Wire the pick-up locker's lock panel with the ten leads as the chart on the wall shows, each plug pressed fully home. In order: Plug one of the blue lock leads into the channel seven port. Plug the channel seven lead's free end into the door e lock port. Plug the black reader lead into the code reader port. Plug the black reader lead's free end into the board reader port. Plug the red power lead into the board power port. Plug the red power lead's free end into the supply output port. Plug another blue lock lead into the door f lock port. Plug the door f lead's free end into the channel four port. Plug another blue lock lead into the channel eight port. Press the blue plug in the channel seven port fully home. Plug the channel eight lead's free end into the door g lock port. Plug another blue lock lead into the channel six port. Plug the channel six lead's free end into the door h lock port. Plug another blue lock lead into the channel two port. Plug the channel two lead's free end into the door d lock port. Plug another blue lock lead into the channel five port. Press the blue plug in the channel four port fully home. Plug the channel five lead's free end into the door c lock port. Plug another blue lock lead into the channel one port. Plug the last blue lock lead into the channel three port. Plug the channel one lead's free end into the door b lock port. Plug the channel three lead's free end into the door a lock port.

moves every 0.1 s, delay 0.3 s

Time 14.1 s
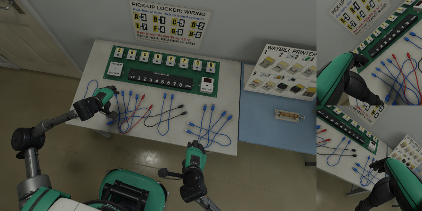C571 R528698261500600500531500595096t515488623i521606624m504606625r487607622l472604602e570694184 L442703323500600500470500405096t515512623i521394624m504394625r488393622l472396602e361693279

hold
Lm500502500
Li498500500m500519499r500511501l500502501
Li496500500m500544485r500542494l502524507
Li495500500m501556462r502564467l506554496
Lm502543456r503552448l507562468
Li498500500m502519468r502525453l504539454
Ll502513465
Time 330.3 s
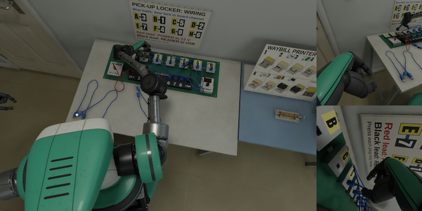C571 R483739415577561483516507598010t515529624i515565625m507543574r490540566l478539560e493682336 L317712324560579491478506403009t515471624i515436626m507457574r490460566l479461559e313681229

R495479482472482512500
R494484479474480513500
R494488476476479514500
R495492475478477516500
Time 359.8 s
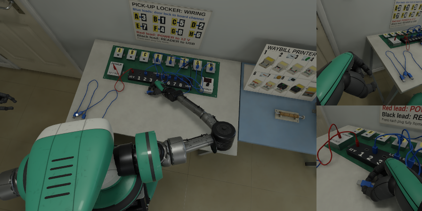C571 R484760362437577491485500599003t517533624i516558626m506544566r490541558l478540553e564689280 L317712324560580491478506403009t515471624i515436626m507457574r490460566l479461559e313681229

R500457508514484486500t502520493i504480492m500501498r500501499l500501499
R500459510516483485500t501518494i503482493r500502499
R500462511517482484500t501513497i502488496
R501466514518482483500t501513496
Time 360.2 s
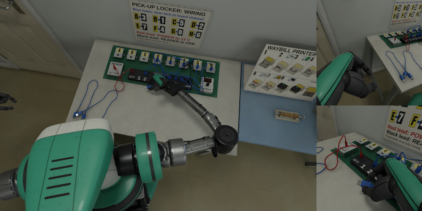C571 R485743364451587495469488594003t516533624i516558626m507545563r490541556l478541551e565687277 L317712324560580491478506403009t515471624i515436626m507457574r490460566l479461559e313681229

R502470518519482483500
R503477523519482483500
R504482526519483484500t501514496i502486495
R505488530519483484500t501517495i502484494
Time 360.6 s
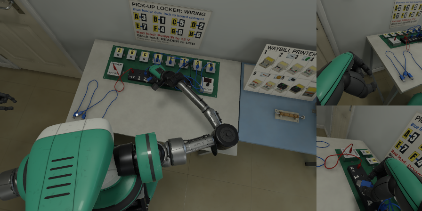C571 R486729371472596509442476578004t516533625i516558626m507545562r490543556l478542551e564686281 L317712324560580491478506403009t515471624i515436626m507457574r490460566l479461559e313681229

R506493532520484484500t502520493i503481492
R506499533520485483500t502522492i503479491
R504503535521486483500t502524491i504477490
R500507536520486483500t502527489i504475488e489498524
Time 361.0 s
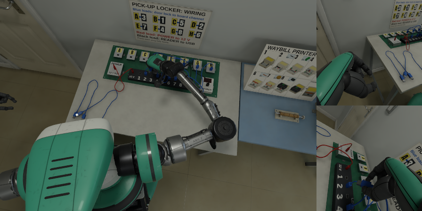C571 R488724384489594531420473553004t517533625i516558626m507545562r490543556l478542551e562685289 L317712324560580491478506403009t515471624i515436626m507457574r490460566l479461559e313681229

R495511537520487483500e488497524
R486516536519489483500
R478523534518490484500
R472528530515492485500
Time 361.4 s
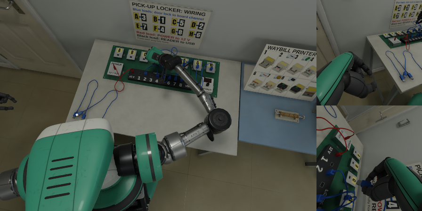C571 R489726400502583556406483529003t517533625i516558626m507545562r490543556l478542551e557684298 L317712324560580491478506403009t515471624i515436626m507457574r490460566l479461559e313681229

R471531526513494487500
R475534520509496492500
R481535514505498496500
R490531508
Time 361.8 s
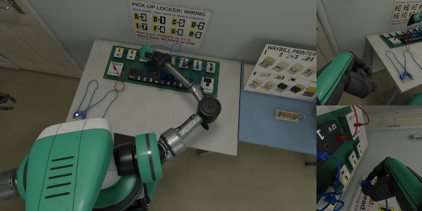C571 R479737413510568573401498515003t517533625i516558626m507545562r490543556l478542551e548686311 L317712324560580491478506403009t515471624i515436626m507457574r490460566l479461559e313681229

R495525503501500499500
R499514500501500500500t502523491i504478490
Rt501515495i502485494
Rt501512496i501488495
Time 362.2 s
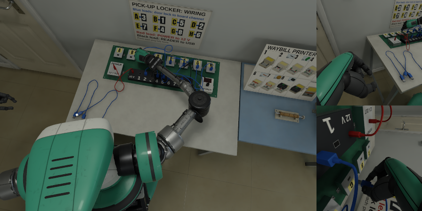C571 R474749417511564576401502513003t517533625i516558626m507545562r490543556l478542551e542691317 L317712324560580491478506403009t515471624i515436626m507457574r490460566l479461559e313681229

R500500500
Ri502487496
hold
hold
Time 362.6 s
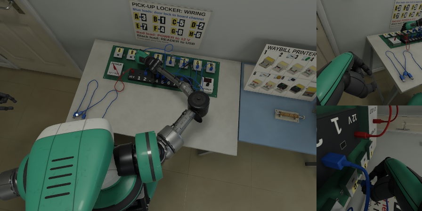C571 R473750417511563577401501513004t517533624i516559625m507545562r490543556l478542551e542692317 L317712324560580491478506403009t515471624i515436626m507457574r490460566l479461559e313681229

hold
hold
R500502498500499500500
R500504497
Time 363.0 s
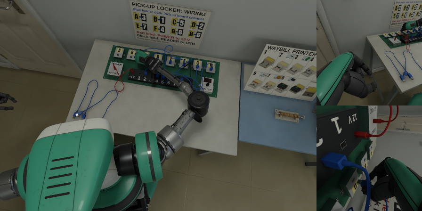C571 R473750417511563577401501513004t518533624i516559626m507545562r490543556l478542551e542692317 L317712324560580491478506403009t515471624i515436626m507457574r490460566l479461559e313681229

R500505498500499499500
R500505499
R499505500
R500506500
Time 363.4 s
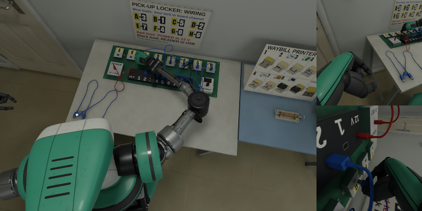C571 R473751417510563577401501512004t518533624i516559626m507545562r490543556l478542551e542692317 L317712324560580491478506403009t515471624i515436626m507457574r490460566l479461559e313681229

R500505500
R500505499
R500504499
Rt501513496i503485494
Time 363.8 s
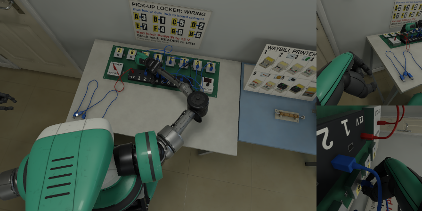C571 R473754417510563577401502511004t517533624i516559626m507545562r490543556l478542551e542693317 L317712324560580491478506403009t515471624i515436626m507457574r490460566l479461559e313681229

R501502500500500500500t501515495i503482493
Rt502518494i504480492
Rt502521493i504478491
Rt502523491i504476489
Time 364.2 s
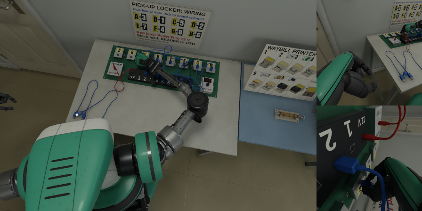C571 R473754416510563577401502511003t517533624i516558626m507545562r490543556l478542551e542694317 L317712324560580491478506403009t515471624i515436626m507457574r490460566l479461559e313681229

Rt502525490i503473488
Ri505474488
hold
Rt503528489i505471486
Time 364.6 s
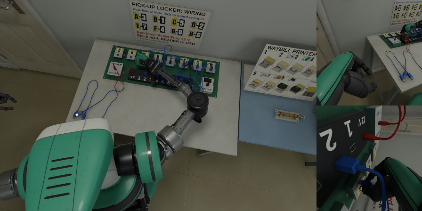C571 R473754416510563577401502511003t517534624i517558626m507545562r490543556l478542551e542694317 L317712324560580491478506403009t515471624i515436626m507457574r490460566l479461559e313681229

R502502500499501502500t504532486i507468483
R504504501499502504500t504532485i507467482
R505506501499502504500t504532485
R505508500
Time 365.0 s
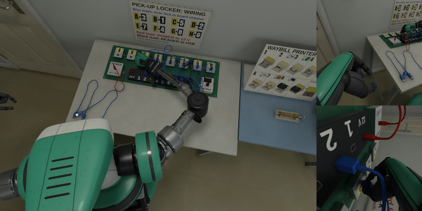C571 R473755416510563577401501512003t517534624i516558626m507545562r490543556l478542551e542694317 L317712324560580491478506403009t515471624i515436626m507457574r490460566l479461559e313681229

R505511500
R506511501
R507512501
R507514501
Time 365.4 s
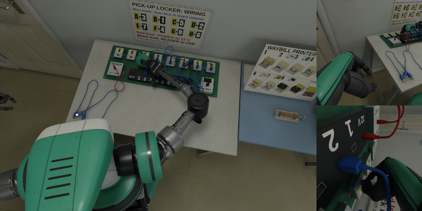C571 R474756416508564577401497513002t517535624i516559626m507545562r490543556l478542551e542695316 L317712323560579491478506403009t515471624i515436626m507457574r490460566l479461559e313681229

R507515501
R507516501
Rt503531485
hold
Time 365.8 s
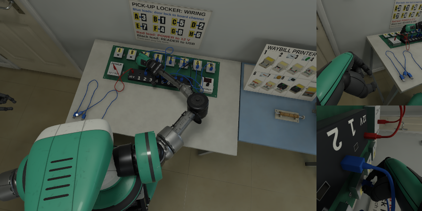C571 R474756417507563577401496513002t516535624i516559626m507545562r490543556l478542551e542695316 L316712323560579491478506403009t515471624i515436626m507457574r490460566l479461559e313681229

R507511501
hold
hold
R504506501
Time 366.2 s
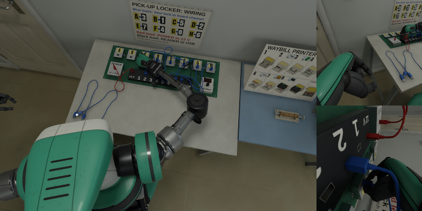C571 R474757416507563577401496513001t515537623i515561626m507545562r490543556l478542551e542695316 L316712323560579491478506403009t515471624i515436626m507457574r490460566l479461559e313681229

R501502501
R501499501
R501498501
hold
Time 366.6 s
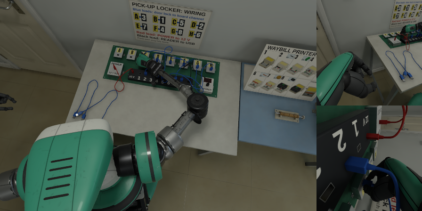C571 R474757416508564577401497513001t515537623i515561626m507545562r490543556l478542551e542696316 L317712324560579491478506403009t515471624i515436626m507457574r490460566l479461559e313681229

hold
Rt501516494i503481493
R501500501t499500500i500499500
R500500501t500499500i500501500
R500498500t500499500i500502500
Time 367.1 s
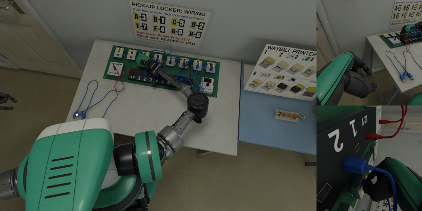C571 R474757416508564576401497513001t516536623i515561626m507545562r490543556l478542551e542695316 L317712324560580491478506403009t515471624i515436626m507457574r490460566l479461559e313681229

R499491494t500499500i500502500
R498481487t500498500i500502500
R496469478t499494500i499504499m500499504r500498504l500499503
R495460472499500501500i499503499
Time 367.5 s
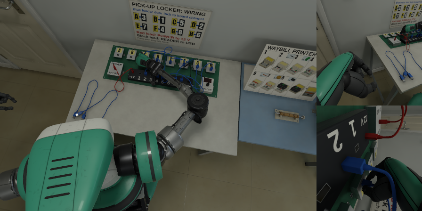C571 R474756416509564576401498514005t516534624i515564626m507545562r490543556l478542551e543695316 L317712324560580491478506403009t515471624i515436626m507457574r490460566l479461559e313681229

R490453469494500502500i500501499m500499508r500498507l501498506e514480486
R484450467488500504500m500500504l500500503
R476456463483500505500t500499501m500500503r500499504l500500503
R471467458481500505500m500500502l500500502
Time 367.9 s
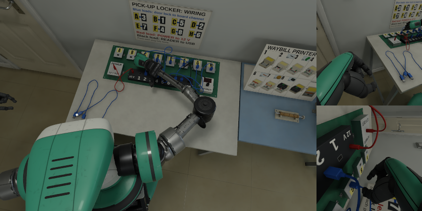C571 R472743407508565575401497514011t515529624i515567626m507544566r490541559l478541554e548693311 L317712324560579491478506403009t515471624i515436626m507457574r490460566l479461559e313681229

R468477456480500506500r500500503l501499503
R467485455479500506500m500500502
R466491455477500506500m500500502e491490510
R466494456477500506500m500500502
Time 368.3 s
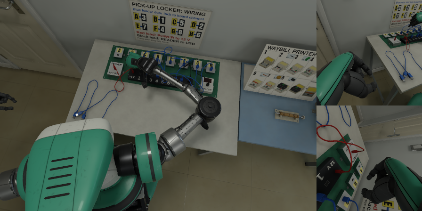C571 R461726389503583556401493516012t515527625i515566625m507543571r490540564l478540558e550685309 L317712324560579491478506403009t515471624i515436626m507457574r490460566l479461559e313681229

R467496457476501506500m499500502
R468498457476501506500m499500502
R469499457476501505500
R469500457476501505500
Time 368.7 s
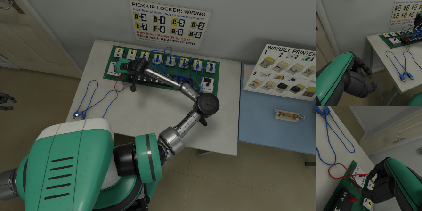C571 R448724369496596527402491519012t515527625i515566625m507543573r490540566l479539559e546682313 L317712324560580491478506403009t515471624i515436626m507457574r490460566l479461559e313681229

R468502458476501505500
R468504458477501505500e485502513
R468506457477501504500e485503513
R468509457478502504500e483506513
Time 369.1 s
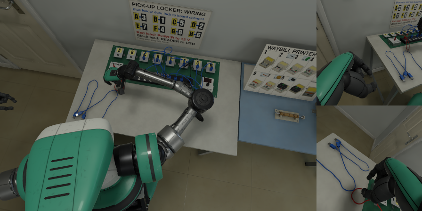C571 R436724352491600498403492524012t515527625i515566625m506543574r490540566l479539559e542682317 L317712324560580491478506403009t515471624i515436626m507457574r490460566l479461559e313681229

R468515457478501504500e482511513
R469520458480501503500
R473531463482501503500
R478540470484501502500
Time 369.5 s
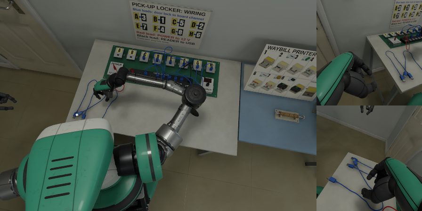C571 R421728331485592463404495528012t515528625i515566625m506543574r490540566l479539559e534685323 L317712324560580491478506403009t515471624i515436626m507457574r490460566l479461559e313681229

R484543477487501502500
R488539482491500502500e489522503
R493532486496500501500
R496524490
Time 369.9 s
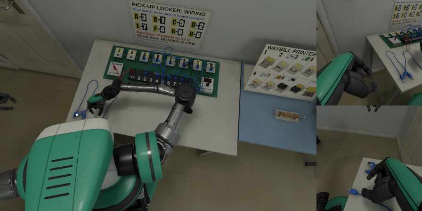C571 R412742317482580443404500529012t515528625i515566625m506543574r490540566l479539559e527695327 L317712324560580491478506403009t515471624i515436626m507457574r490460566l479461559e313681229

R499513495
R500505499
hold
hold
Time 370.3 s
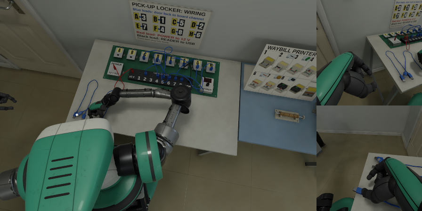C571 R410752312482578440404500529012t515528625i515566625m506543574r490540566l479539559e524699327 L317712324560580491478506403009t515471624i515436626m507457574r490460566l479461559e313681229

hold
hold
R501501501
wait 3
R500508495499501500500t500496500i500503500
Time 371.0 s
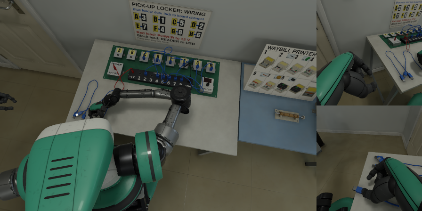C571 R410752313482578440404500529012t515528625i515566625m506543574r490540566l479539559e524700327 L317712324560580491478506403009t515471624i515436626m507457574r490460566l479461559e313681229

R500517491
R500522488499501501500
R499521489500502501500
R499518491
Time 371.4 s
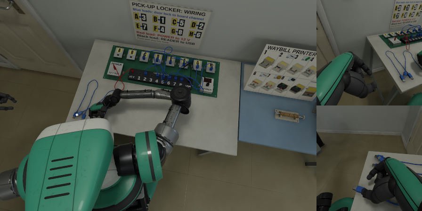C571 R410756311481577440405501530016t515525625i515568625m506543574r490540566l479539559e524701327 L317712324560580491478506403009t515471624i515436626m507457574r490460566l479461559e313681229

R499513494
R499507497
hold
hold
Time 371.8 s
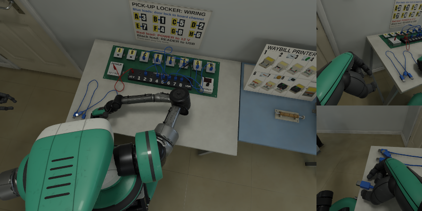C571 R409763307479577440405500532017t515524625i515569625m506543574r490540566l479539559e524705326 L317712324560580491478506403009t515471624i515436626m507457574r490460566l479461559e313681229

Rt499506500i500496500
hold
Rt498507500i499495500
Rt498507499i500495500
Ri500495500
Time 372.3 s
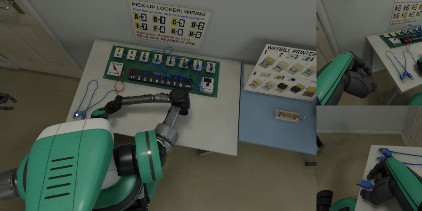C571 R409763307480577440405500532014t517526625i516567625m506543574r490540566l479539559e524705326 L317712324560580491478506403009t515471624i515436626m507457574r490460566l479461559e313681229

Rt498506500i500494500
Ri500494500
Rt498504500i500493500
Rt498502499i500496499
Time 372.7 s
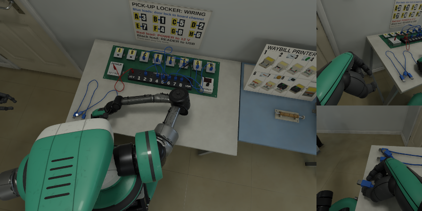C571 R409763307479577440405499532006t516532624i516563626m506543574r490540566l479539559e524705326 L317712324560580491478506403009t515471624i515436626m507457574r490460566l479461559e313681229

Rt500511496i502487496m500500499r500500499l500500499
Rt501521492i504479491m501500497r500500497l500500497
Rt502527488i505475488
Rt501526489m500500497r500500497
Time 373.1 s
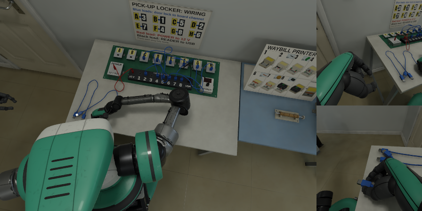C571 R409763307479577440405499532004t516533625i516560626m506543574r490540566l479539559e524705326 L317712324560580491478506403009t515471624i515436626m507457574r490460566l479461559e313681229

Ri504475489m500500497r500500497l501501498
Rm500500497l501501498
Rm500500497r500500497l501501498
Rm500500497r500500497l500500498
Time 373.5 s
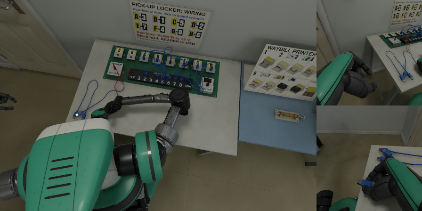C571 R409763307479577440405499532002t517535624i516559625m506543570r491540562l479540556e524705326 L317712324560580491478506403009t515471624i515436626m507457574r490460566l479461559e313681229

R500495500
R501483500m500500497r499501497l500500498e501490502
R502469503501499499500t502522492i504478491m500500497l500501498e504481503
R504458508504499499500t501515495i503485494e507474502
R507452514508499498500t501517494i503483493m500501498r500501499l500501499e509469501
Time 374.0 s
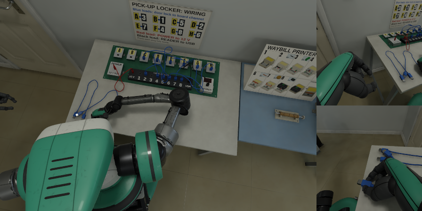C571 R409761307479577440405500532002t516535624i516560626m507544566r490540558l479540553e524703327 L317712324560580491478506403009t515471624i515436626m507457574r490460566l479461559e313681229

R510448519513499497500t502520493i504480492l500501499e508464500
R512450524516498495500t502522492i503478491m500501499r500502499
R514455528519498495500t503525490i504475489
R517464533521498494500t503526490i504474489
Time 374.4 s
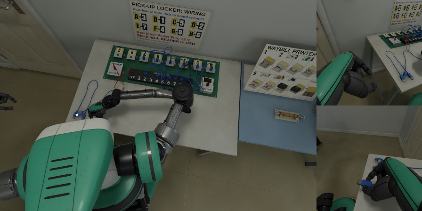C571 R412742313482584449405499531002t516535624i516560626m507544563r490541557l478542551e527691327 L317712324560579491478506403009t515471624i515436626m507457574r490460566l479461559e313681229

R519473536522498494500
R521481539522498494500
R521487540522497494500t502522491i503477490e510485492
R521491541523498494500t502519493i502479492
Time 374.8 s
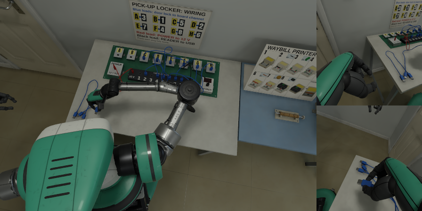C571 R419728327490596475404497528002t516535624i517560626m507545563r490543556l478542551e531680325 L317712324560580491478506403009t515471624i515436626m507457574r490460566l479461559e313681229

R521494541524498494500t502512496i501486495m500500499
R521498540524498494500t502513496
R522500540524498493500t502511496i501487495
R523502541524498493500t502515495i502484494
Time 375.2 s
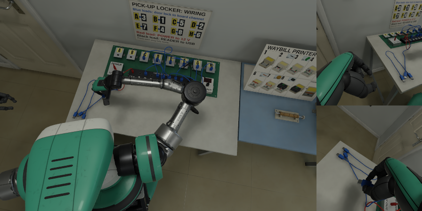C571 R428724345498600507403496523002t516535624i517560626m507545563r490543556l478542551e535675322 L317712324560579491478506403009t515471624i515436626m507457574r490460566l479461559e313681229

R524503541524498494500t502518494i503482494m500500501
R526505540523498494500t502520493i503480493e513504490
R529508539522498494500t502523491i504478491e513505489
R533511538522498495500t502524490i504475489
